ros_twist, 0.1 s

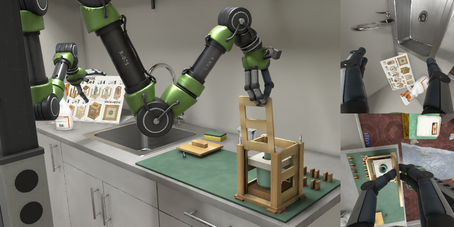R 444 -473 337, -11 -26 -96, -99 3 10, 0, tips 0 -8 145, 12 9 146, -12 8 146. L 461 480 292, 82 16 -54, -57 18 -80, 126, tips 0 75 145, 12 -74 147, -12 -74 147. Base. Camera -443 -1083 559, 64 73 -23, 74 -67 -5

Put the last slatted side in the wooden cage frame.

right_twist: {linear: {x: -0.001, y: -0.013, z: -0.024}, angular: {x: 0.06, y: 0.02, z: 0.00}}
right_gripper: {position: 0.000}
right_thumb: {thumb_x: 0.000, thumb_y: 0.000, thumb_z: 0.000}
right_index: {index_x: 0.000, index_y: 0.000, index_z: 0.000}
right_middle: {middle_x: 0.000, middle_y: 0.000, middle_z: 0.000}
left_twist: {linear: {x: 0.000, y: 0.000, z: 0.000}, angular: {x: 0.00, y: 0.00, z: 0.00}}
left_gripper: {position: 0.126}
left_thumb: {thumb_x: 0.000, thumb_y: 0.000, thumb_z: 0.000}
left_index: {index_x: 0.000, index_y: 0.000, index_z: 0.000}
left_middle: {middle_x: 0.000, middle_y: 0.000, middle_z: 0.000}
cmd_vel: {linear: {x: 0.000, y: 0.000}, angular: {z: 0.00}}
